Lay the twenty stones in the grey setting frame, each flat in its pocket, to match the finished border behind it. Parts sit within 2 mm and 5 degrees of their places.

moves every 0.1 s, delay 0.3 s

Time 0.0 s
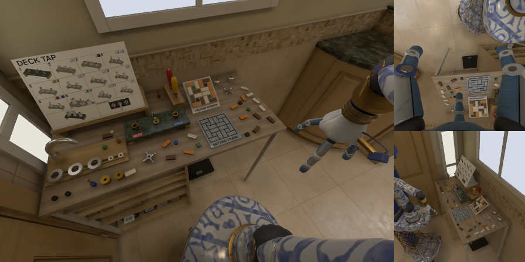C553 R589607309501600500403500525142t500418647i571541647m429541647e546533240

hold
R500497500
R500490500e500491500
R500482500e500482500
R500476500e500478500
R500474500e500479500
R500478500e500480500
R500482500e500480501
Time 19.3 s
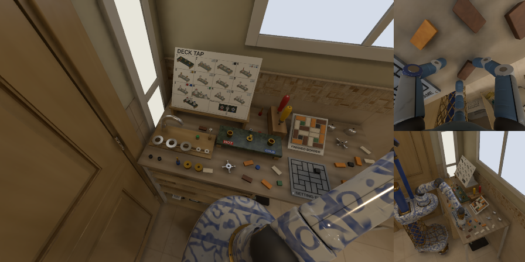C553 R671685291500600500517500402058t500463646i532519646m468519646e607572282

Rt500507500i493496500m507496500
R500500500t500499499i497499498m503499498
R500501500t500499499i494498497m506498497
hold
Rt500503499i492497498m508497498
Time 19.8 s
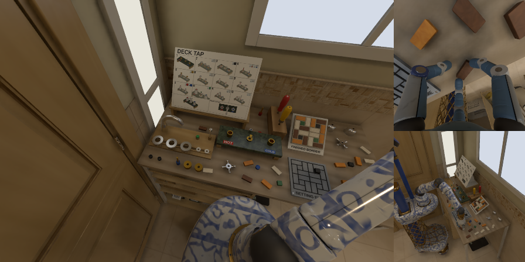C553 R671685290500600500517500402043t500475646i528515647m473514647e607572282

Rt500503499
R500500500
R500498500
R500494500m507498498
R500491500
R500490500
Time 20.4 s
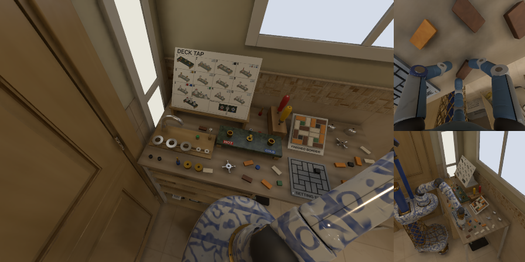C553 R671685290500600500517500402039t500476645i526513646m474513646e607572282

R500493500
hold
hold
hold
hold
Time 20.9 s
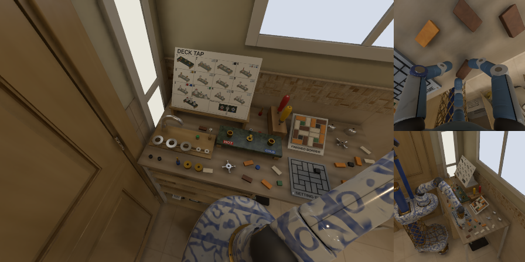C553 R671681290500600500517500402039t500476645i526513646m474512646e606570282

hold
R500495501
R498491502
R487488505500494500500
R475489509500487501500
R464491514500479500500
R456495517500472500500
R452497518500469500500e478477496
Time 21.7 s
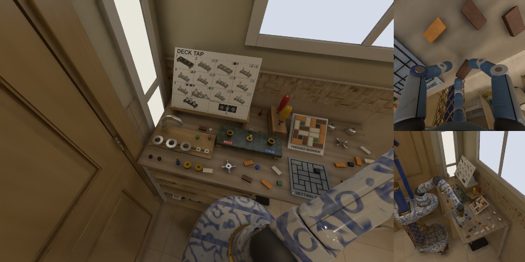C553 R667677292500600500523500403039t500476645i526513646m474512646e604567282

R451499518500469501500
R452500518500469501500
R453500518500469500500
R457501516500469500500
R463503514500470501500
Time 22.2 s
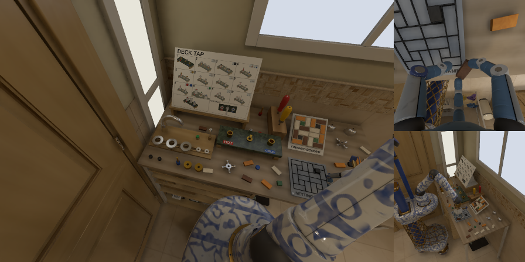C553 R644676301501600500569500427039t500476645i526513646m474512646e592555281

R475505510500476501500
R485506506500483501500
R493504503500491500500
hold
hold
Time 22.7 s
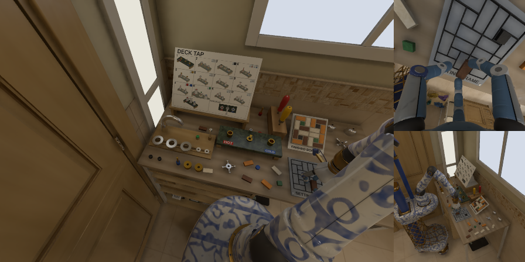C553 R625678309501600500595499470039t500476645i526513646m474512646e584550281

hold
hold
hold
hold
hold
hold
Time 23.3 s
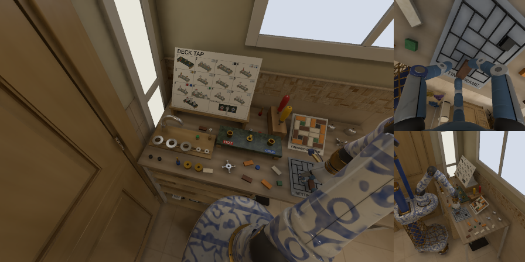C553 R624678309501600500597499475039t500476645i526513646m474512646e584550281

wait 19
R499504500500500502500
R498507500499500503500
R499508500
R500507501
R500507500
R500506500
hold
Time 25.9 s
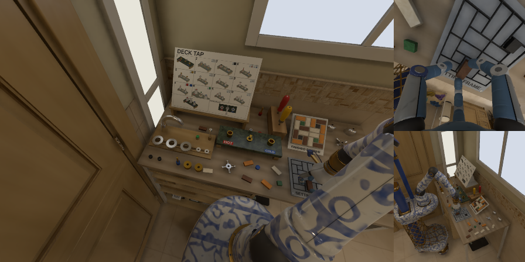C553 R624681309498600499597502475039t500476645i526513646m474512646e586552282

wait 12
Rt500499501i494499499m506500499
Rt500495502i498502500m502502500
R500500500t500492502i502504501m498504501
Rt500492501i503504500m497504500
Ri504504500m497505500
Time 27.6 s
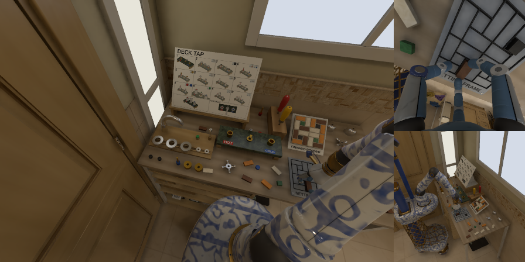C553 R624683309498600499597501475039t500475645i526513646m474512646e587553283

Ri503504500m497503500
Rt500499500i502502500m499501500
Ri500500501
R500499500i500499500
R500498500
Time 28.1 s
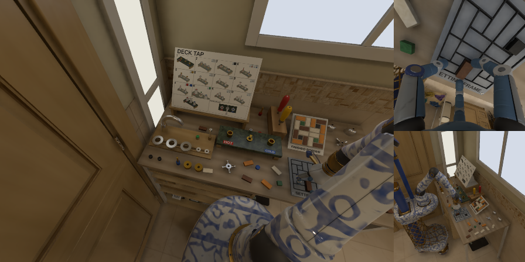C553 R624683309498600499597502475052t500467647i530518646m470517646e587553283

R500495500
R500492500
R493487501500496500500
R483483502500489500500
R473484504501480500500
R466490506501472500500
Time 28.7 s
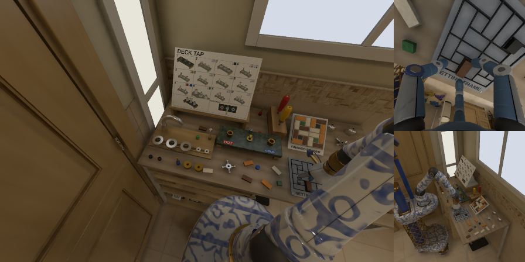C553 R624681309498600499597501475052t500466647i530517646m470517646e586552282

R463495506501468500500
R461498506500466501500
R461499506500466501500
R461500506500467501500
R461500507501467500500
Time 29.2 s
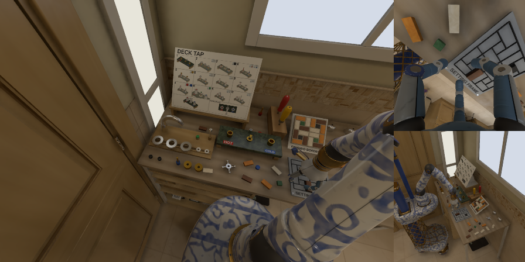C553 R609675312499600500599501514052t500466647i530517646m470517646e578545278

R461500507501466500500e492496497
R461500506501466501500e493497498
R462499506500467501500e491497501
R461499506500467501500
R461500506500466501500
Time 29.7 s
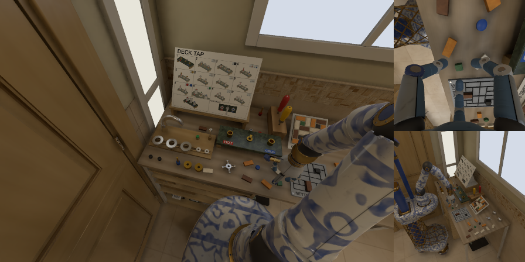C553 R588675316500600500571500570052t500466647i530517646m470517646e571542278

R462501506501467501500
R461500507501467500500
R461500507500467500500
R462500507500466501500
R462500507500467501500
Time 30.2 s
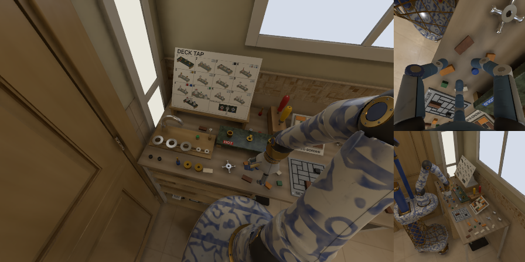C553 R567675319499600500516500599052t500466647i530517646m470517646e565541279

R462500506501467501500
R461500506501467500500
R462500506500467500500
R461500506500466500500
R461500507500466501500
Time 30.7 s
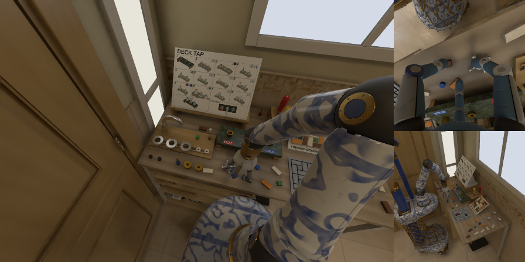C553 R547675323500600500455500590052t500466647i530517646m470517646e560542284

R462503506500466501500
R464506506500467501500e496513521
R471508505500471501500e497513521
R483510503501478500500e497511517
R492508502501487500500e498507510
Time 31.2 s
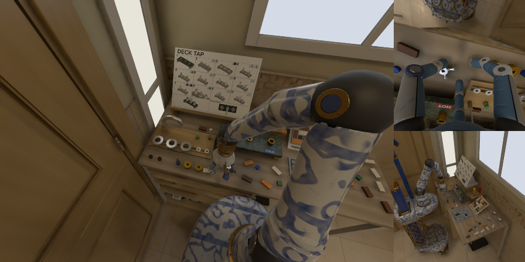C553 R526675326500600500411500546052t500466647i530517646m470517646e555545292

R497504500500495500500
hold
hold
R500500500500500501500
R500505501500499501500t500505500i496498500m504498500
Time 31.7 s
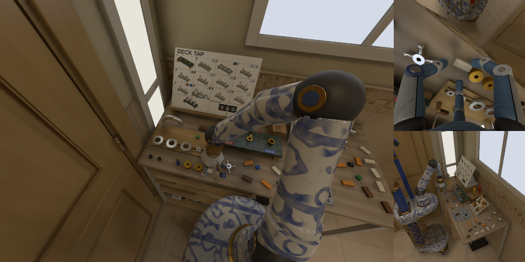C553 R517679328500600500401500513052t500466647i530517646m470517646e554550299

R499511502500498500500
R499512502t500505500m504498500
R500510501t500504500i496498500m504498500
R500507500t500501500i499499500m501499500
R500505500t500505498i494497498m505497498
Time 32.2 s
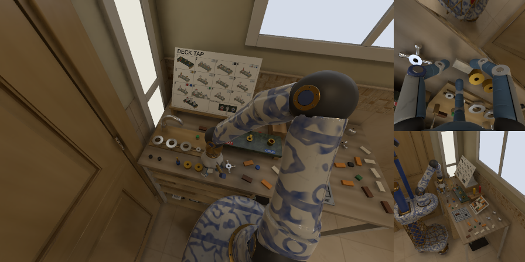C553 R517682328500600500401500511045t500471647i527515646m473516646e554552301

Rt500501500i500501500m499500500
Rt500503499i496498499m504498499
Rt500498501i501500501m499500501
Rt500501500i499499500m502499500
Rt500500501i500500501m500500501
Rt500504501i497498501m503498501
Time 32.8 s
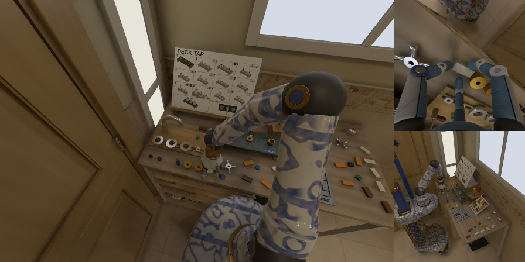C553 R517685329500600500401500511035t500475646i522513646m477513646e552554304

hold
Rt500505500i496498500m504498500
R500500499t500506500i495497500m505497500
Rt500506500i495497500m505497500
Rt500505500i496497500m505497500
Rt500506500i495497500m505497500
Rt500502500i495497500m505497500
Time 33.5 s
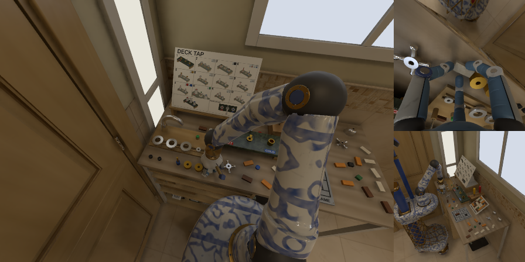C553 R517685329500600500401500511026t500480647i519511647m481511647e552554304

Rt500503498i497499498m503498498
Rt500506497i493497496m507496496
Rt500506497i493497496
R500500500t500506498i492496496m508496496
R500496500
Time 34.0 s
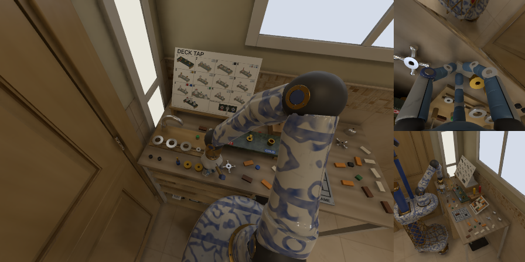C553 R517685328500600500401500511015t500486647i514508647m486507647e552554304

R501490500500501500500t500503499
R504481499500506500500
R510474497500511500500
R527475493500517500500
R544480489500523500500
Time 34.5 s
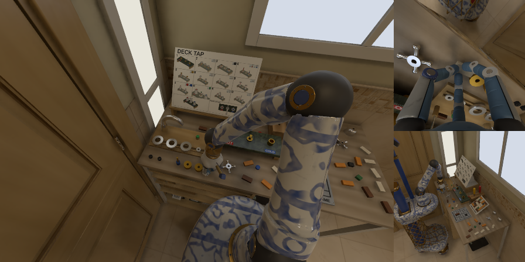C553 R517682328500600500401500513011t500491645i514506646m486506646e553552302

R555488486499525500500
R560495485499526500500
R563500486500525500500
R564500488500525499500
R564500492499526499500
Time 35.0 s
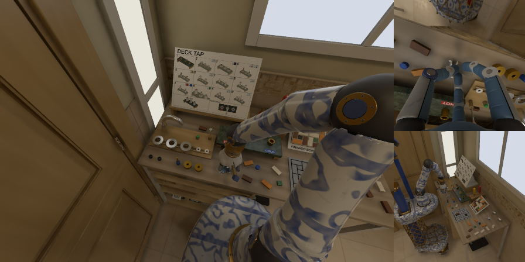C553 R537672323500600500412500548010t500491645i514506646m486506646e560543285

R564500496499526499500
R565500501500525499500
R564500505500525499500e526508495
R565500509500526499500
R565500512500526499500
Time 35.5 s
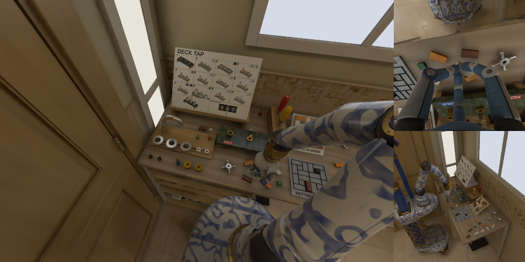C553 R571672318499600500444500583010t500491645i514506646m486505646e569541275

R561501514500525499500
R557503515500525499500
R547507513500525499500
R537512510500524498500
R522514507500520498500
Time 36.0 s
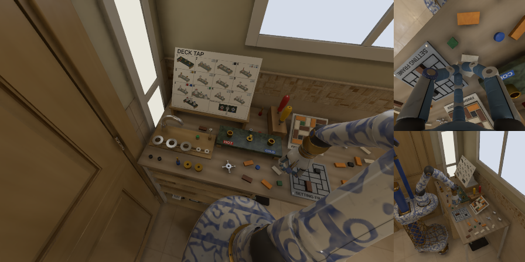C553 R604672323499600500488500599010t500491645i514506646m486505646e584547274

R510512504500515499500
R504507502500508499500
R501503501i492498497
hold
hold
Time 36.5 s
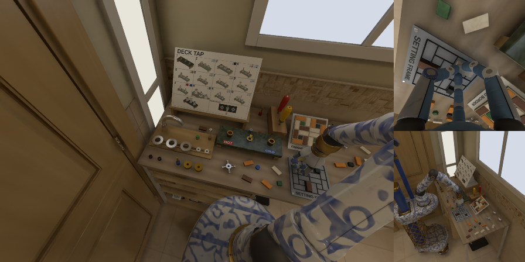C553 R619678326500600500524500597010t500491645i514506646m486505646e591554280

R499500501500503499500
R499501501500506499500
R499503501
R500506501
R500507500
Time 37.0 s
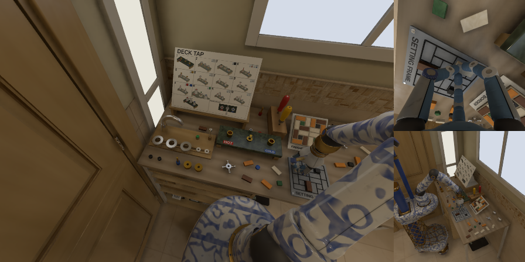C553 R619679327502600500529500596010t500491645i514506646m486505646e591555282

R500507500
R500506500
R500506500500501500500
R500504500
hold
